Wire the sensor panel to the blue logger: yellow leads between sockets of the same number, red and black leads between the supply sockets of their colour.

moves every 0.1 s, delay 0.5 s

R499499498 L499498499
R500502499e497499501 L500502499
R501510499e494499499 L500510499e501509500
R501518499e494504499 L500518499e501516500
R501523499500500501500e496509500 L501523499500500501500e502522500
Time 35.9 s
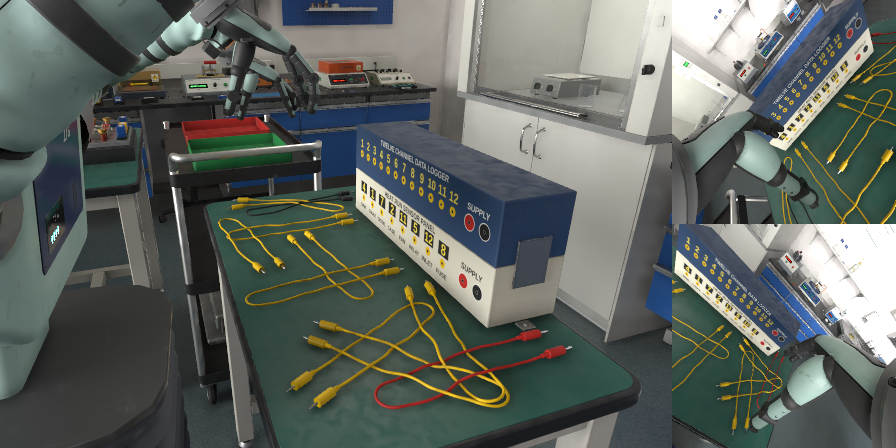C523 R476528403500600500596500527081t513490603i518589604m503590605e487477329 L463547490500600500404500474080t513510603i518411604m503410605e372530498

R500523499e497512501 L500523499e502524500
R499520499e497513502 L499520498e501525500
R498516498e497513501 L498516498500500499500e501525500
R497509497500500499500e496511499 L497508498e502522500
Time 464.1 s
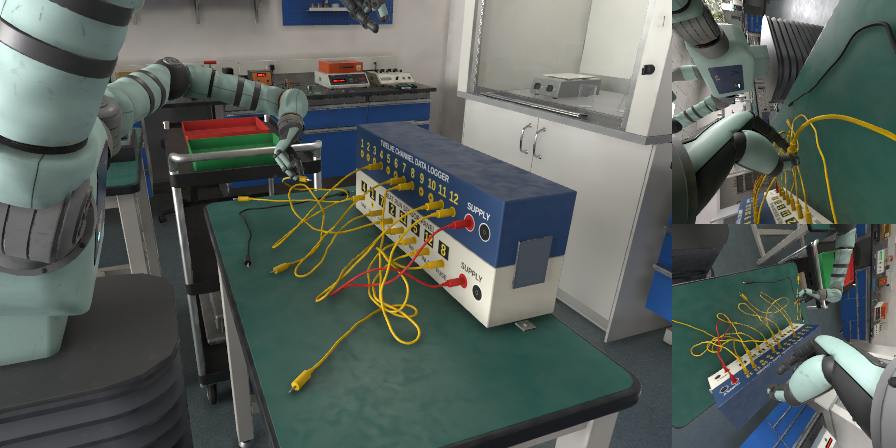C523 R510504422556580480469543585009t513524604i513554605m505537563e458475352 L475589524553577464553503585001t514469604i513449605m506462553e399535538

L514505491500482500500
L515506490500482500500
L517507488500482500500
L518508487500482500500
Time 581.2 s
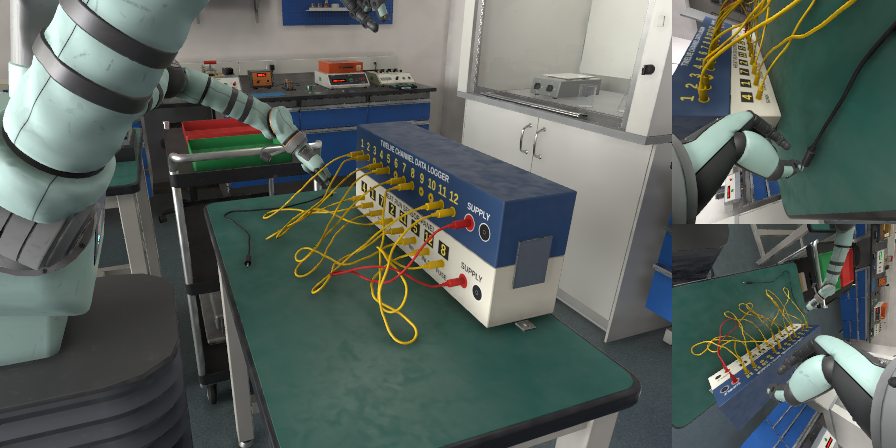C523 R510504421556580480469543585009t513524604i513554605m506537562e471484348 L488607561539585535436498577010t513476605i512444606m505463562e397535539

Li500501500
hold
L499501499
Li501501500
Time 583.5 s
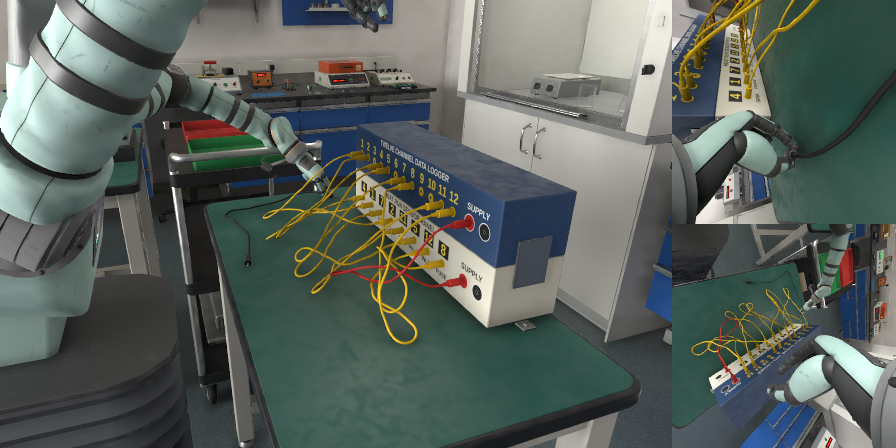C523 R510504421556580480469543585009t513524604i513554605m506537562e471484349 L488612561540585535436498577000t507467603i522455605m506463557e399539539

L497475498500501500500t510488496i493514494m500499499
L493467495500503500500t507493498i492509496
L490463492500506500500t507493498i494509496
L485461489500509500500t504489497
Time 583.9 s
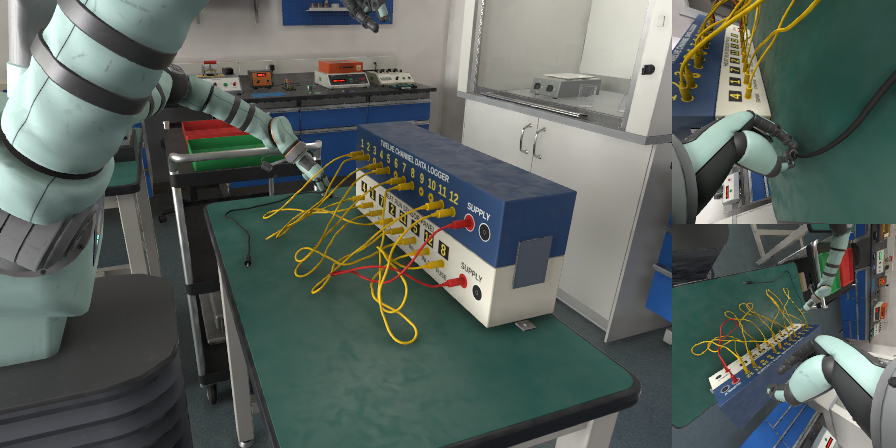C523 R510504421556580480469543585009t513524604i513554605m506537562e471484349 L488612561539585535436498577000t508467603i522454605m506463554e399538539

L481460486500511500500t501487496
L479460482499513500500t500485495i502512496
L478461478499514500500t500484494i502514495
L477462476499514500500t500483493i503516494
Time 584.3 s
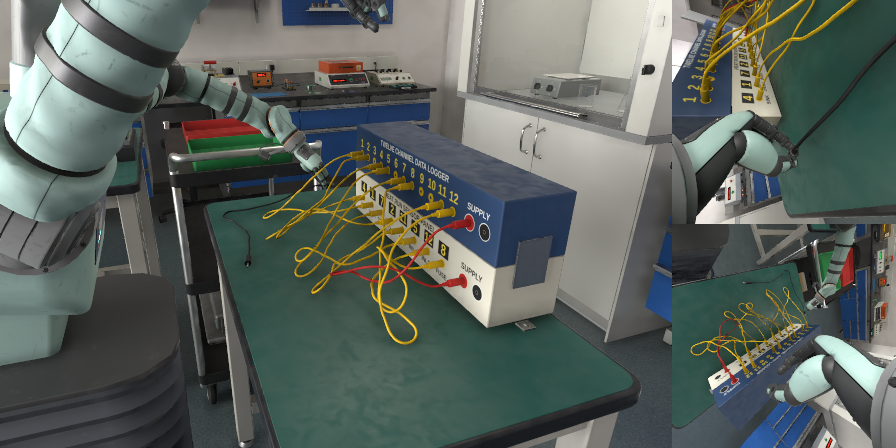C523 R510504422556580480469543585009t513524604i513554605m506537562e471483348 L486604561540585534438498578001t513470605i515450606m506462553e396533538

L477463474499515500500t500482493i503517494
L479465471499514500500i503518493
L482467468499513500500
L485470464499513500500
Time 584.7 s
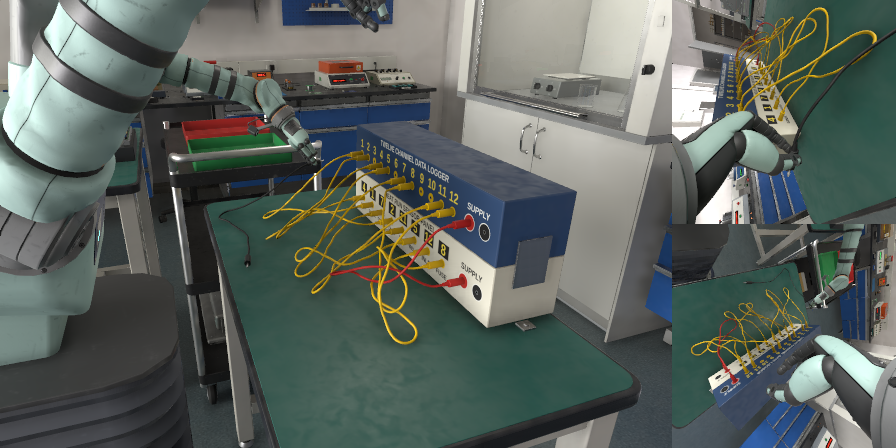C523 R510504421556580480469543585009t513524604i513554605m506537562e471483348 L479587555545585527451498587001t516470605i513450606m506462553e386526538

L487472461499512500500
L488473459499511500500
L489474458499511501500t499483493
L491476457499511501500
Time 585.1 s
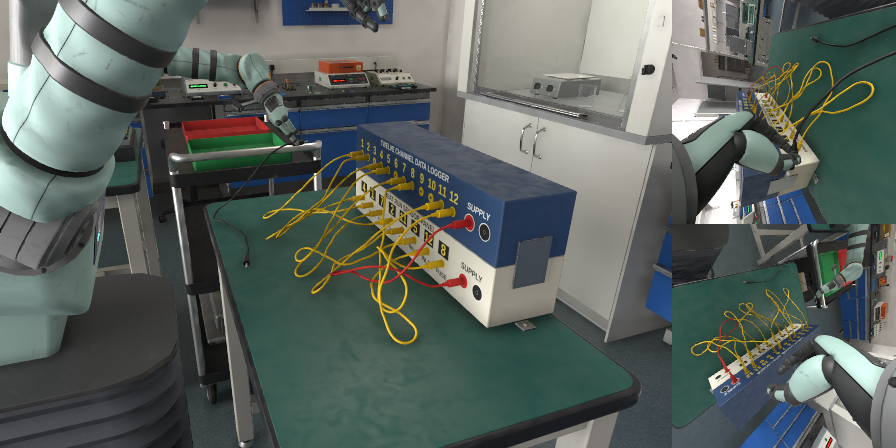C523 R510504421556580480469543585009t513524604i513554605m506537562e471483348 L469571544550585517470499595000t516469605i513450606m506462553e374524536

L494479456499509500500
L497483454499508500500
L500487452499507500500
L502490452499505500500
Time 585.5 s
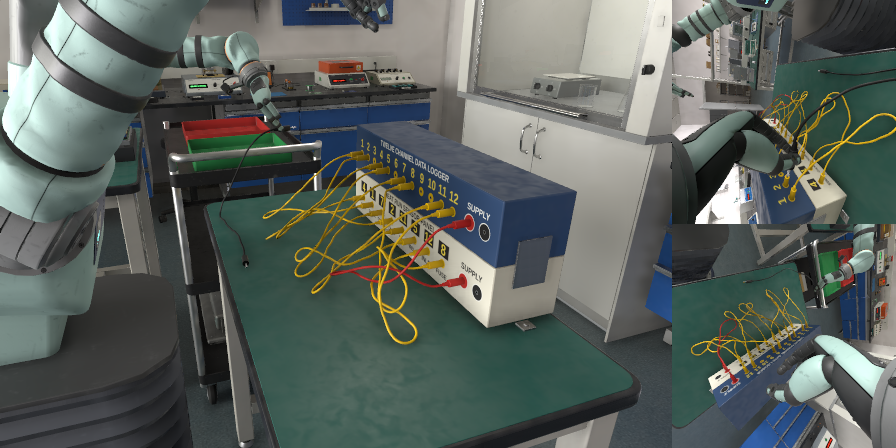C523 R510504421556580480469543585009t513524604i513554605m506537562e471483349 L463559528553585507487500599000t516469605i513450606m506462553e368523535

L504491451499504500500
L505492450498504500500
L506493450498504500500t499484494e523487499
L508495451e527484497
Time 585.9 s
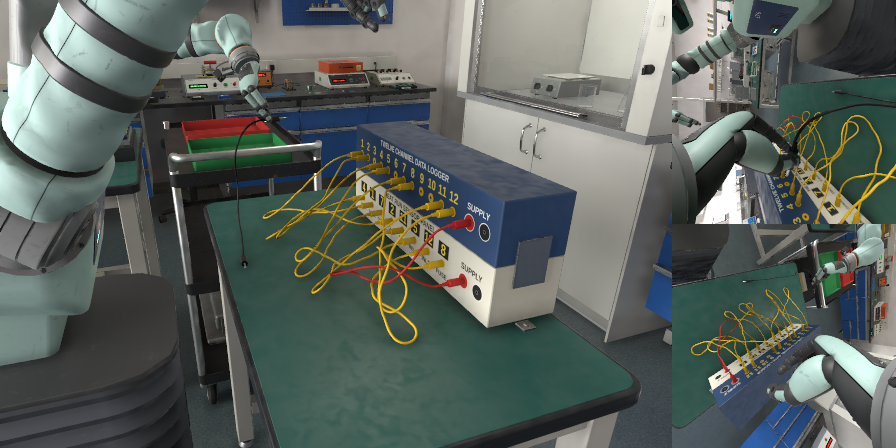C523 R510504421556580480469543585009t513524604i513554605m506537562e471483349 L460551509553585500500500600000t515469605i513450606m506462553e368522534

L511497453e531484496
L516500454e537483494
L519503454499499500500
L521504454
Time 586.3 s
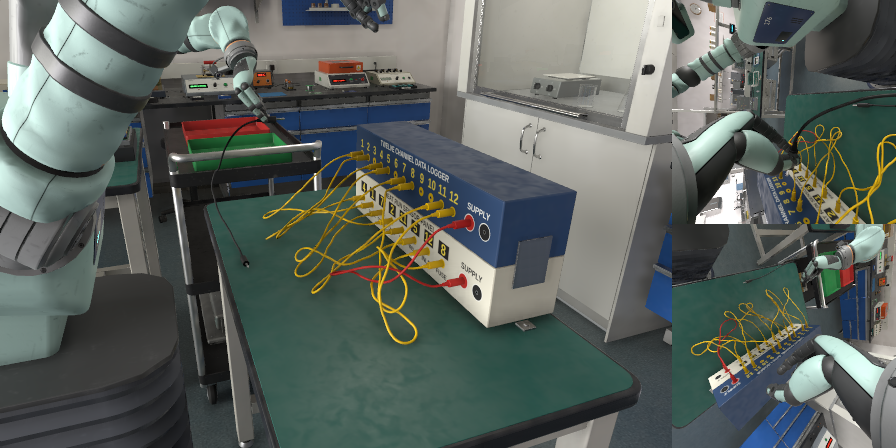C523 R510504421556580480469543585009t513524604i513554605m506537562e471483349 L461548487552585496507501600000t515469605i513450606m506462553e375519535

L522504455499498499500
L522504456499497499500
L522505457499497499500
L525507458499497499500e540481470
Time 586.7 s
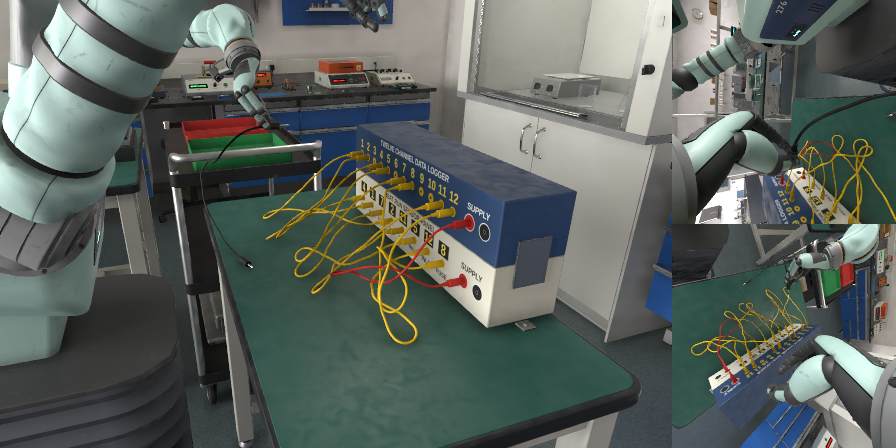C523 R510504421556580480469543585009t513524604i513554605m506537562e471484349 L466547467552585494509501600000t514469605i513450606m506462553e388512532

L528509461499496499500
L532511465499494499500
L534512468499493500500
L536513470499493499500
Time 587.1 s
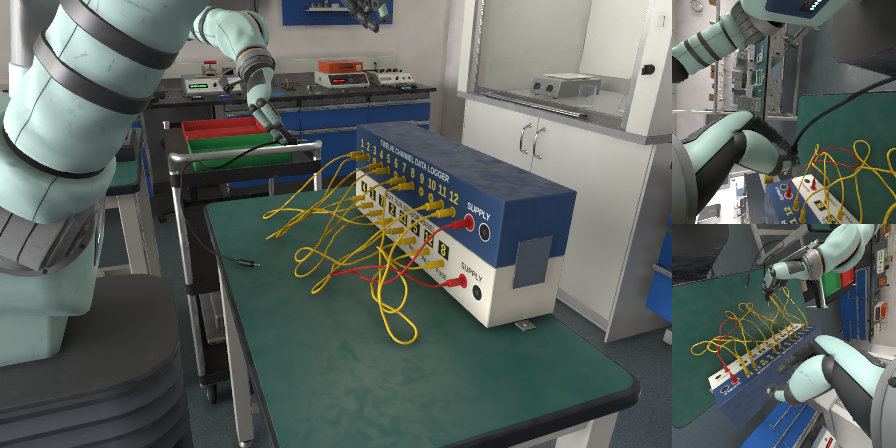C523 R510504421556580480469543585009t513524604i513554605m506537562e471484349 L476549448552585496506502600000t513469605i513450606m506462553e407504525

L537514472499493499500
L537514473499492499500
L538515476499491499500
L540516480500491499500
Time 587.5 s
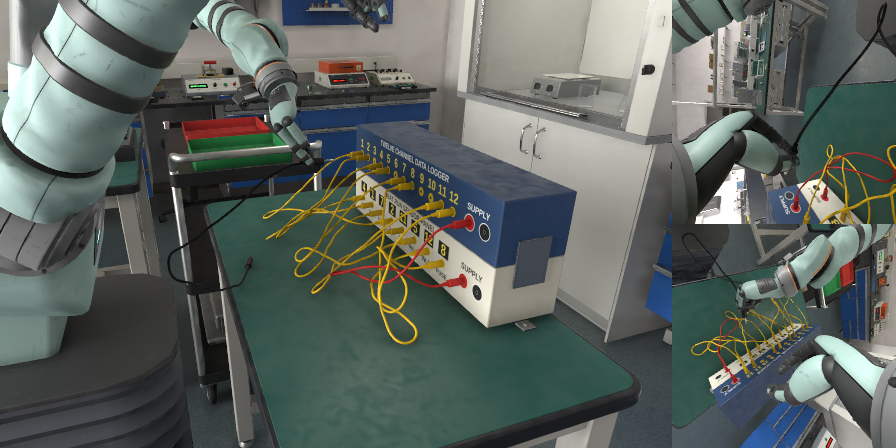C523 R510504421556580480469543585009t513524604i513554605m506537562e471483349 L488554431552585498499502600000t513469605i513450606m506462553e423496509

L541516485500491499500
L540517490499491498500
L538517494499492498500
L533515498499493499500
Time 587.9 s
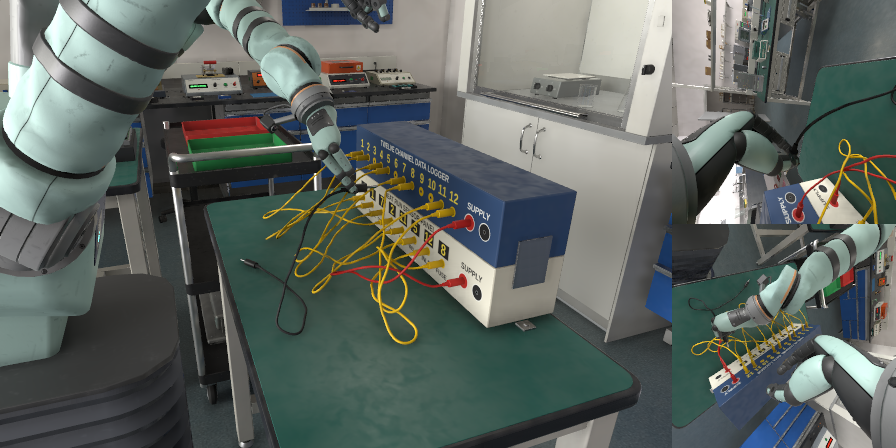C523 R510504421556580480469543585009t513524604i513554605m506537562e471483349 L504560418552586503488503599000t513469605i513450606m506462553e436494491

L527513501499495499500
L521510504500496499500
L515508505
L510506504500499499500
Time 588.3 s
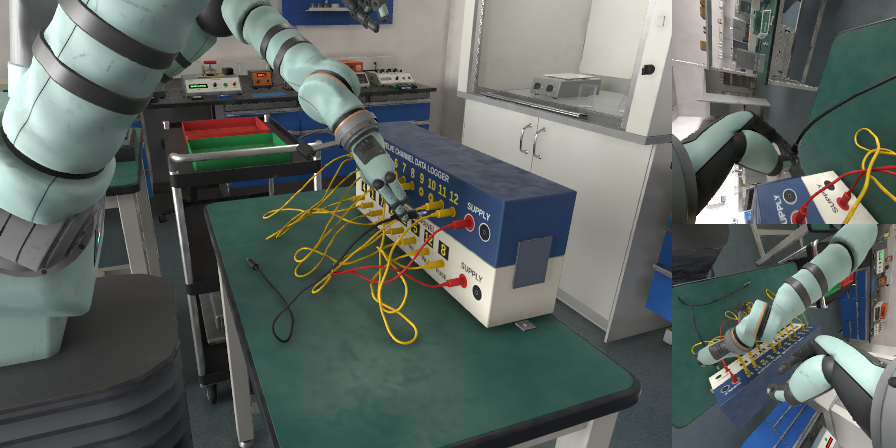C523 R510504421556581480469543585009t513524604i513554605m506537562e471483349 L522568411551586510475504597000t513469605i513450606m506462553e447500475

L506503502500499499500
L502500501t500489496i502513496
Lt499492497i501510497
hold
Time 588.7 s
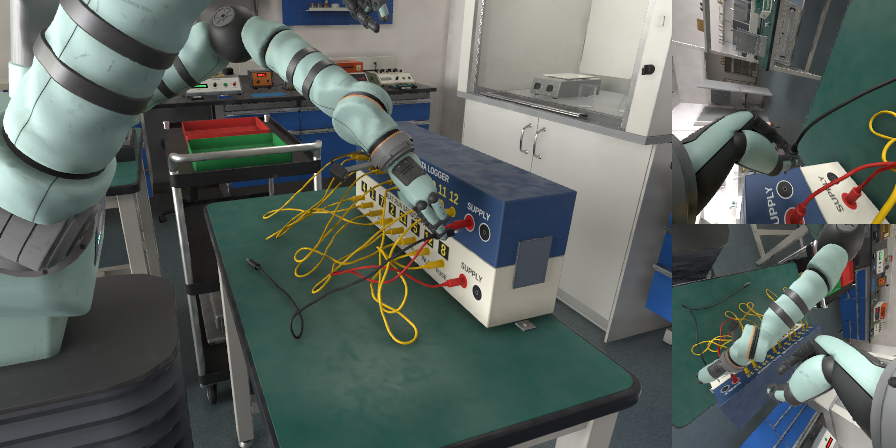C523 R510504421556581480469543585009t513524604i513554605m506537562e471483348 L535574411550586514467504594000t513469605i513450606m506462553e453510470

Lt500491497
Lt501491497
hold
L497499501
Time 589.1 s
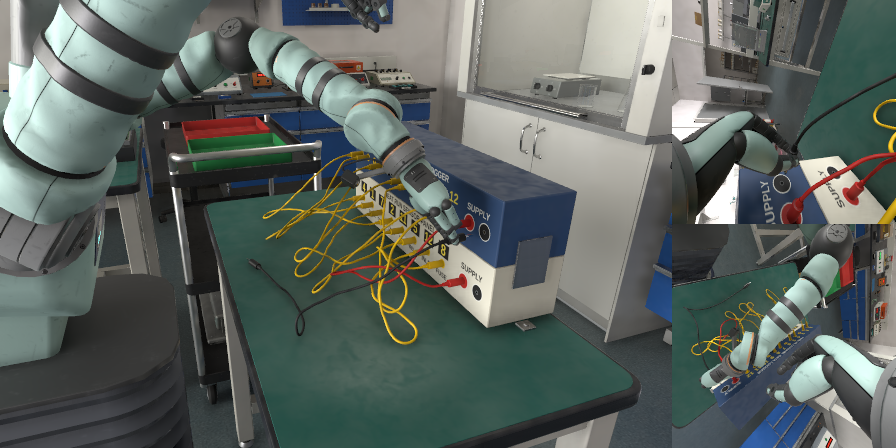C523 R510504421556581480469543585009t513524604i513554605m506537562e471483348 L538576412550585514466504594001t513469605i513450606m506462553e455514469

L497499502
hold
hold
hold
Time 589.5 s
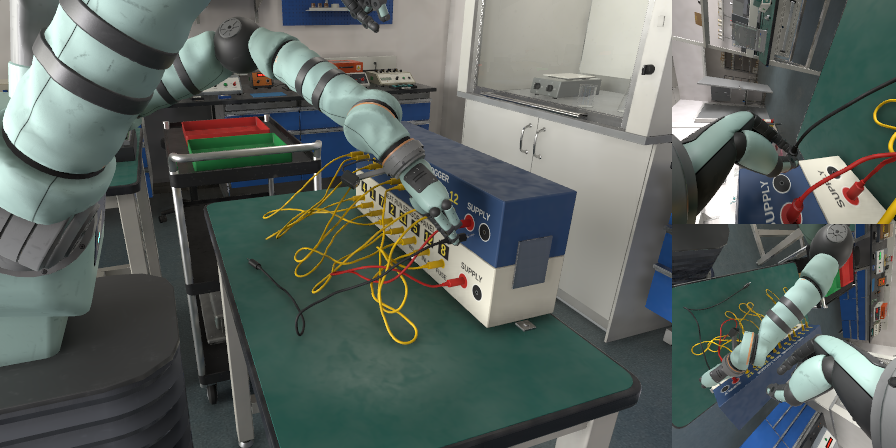C523 R510504421556581480469543585009t513524604i513554605m506537562e471483348 L538576412550585514466504594001t512470604i513450606m506462553e455514469

L500498502
L503497503499500502500t503491497i502509497m500500501
L507497504499499503500
L508497505499499503500
L507498504
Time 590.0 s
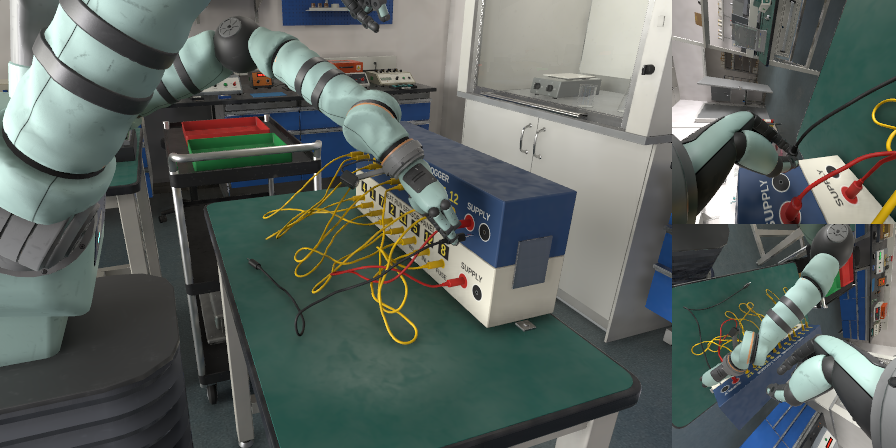C523 R510504421556581480469543585009t513524604i513554605m506537562e471483348 L538577412551585514466504594001t512470604i513450606m506462553e455514470

L505498503499500500500t501491497
L503498502
L502498502
hold
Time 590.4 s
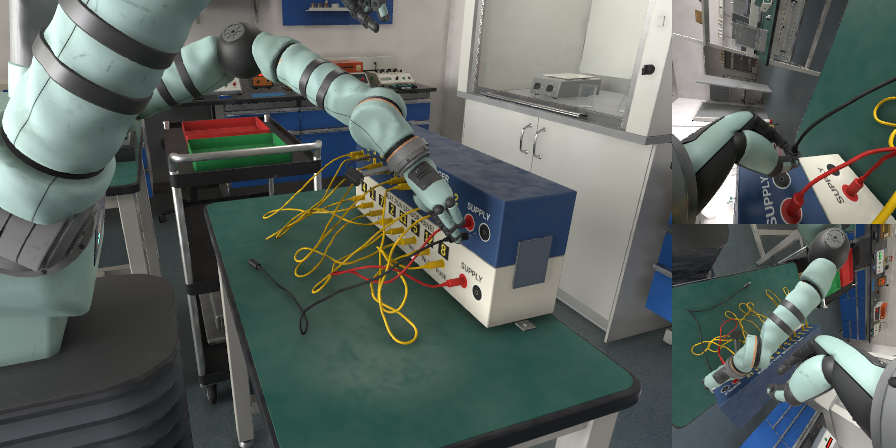C523 R510504421556581480469543585009t513524604i513554605m506537562e471483348 L540576413548587514465504594001t513470604i514450606m506462553e456517471

hold
hold
L500498501
L501498502
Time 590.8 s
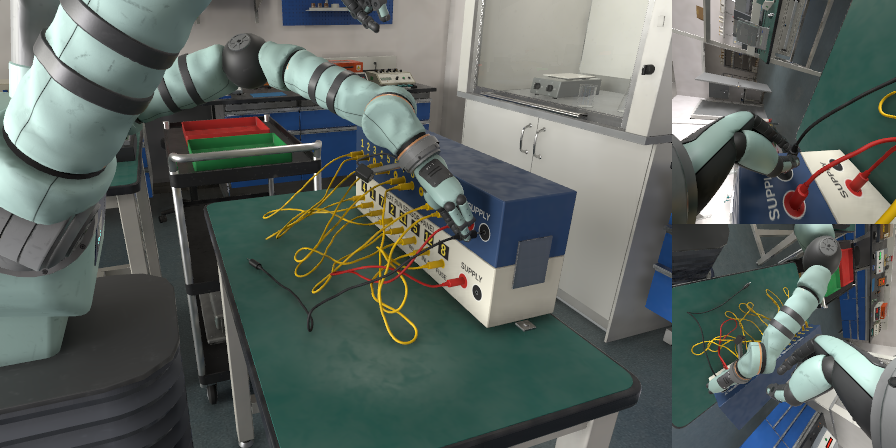C523 R510504421556581480469543585009t513524604i513554605m506537562e471483348 L543576415547587513465504594001t513470604i514449606m506462554e457521471

L502499502
L503499503t502490497i501510497
L504499503t502488496i501512496m500500499
L503499503t501487496i501514496
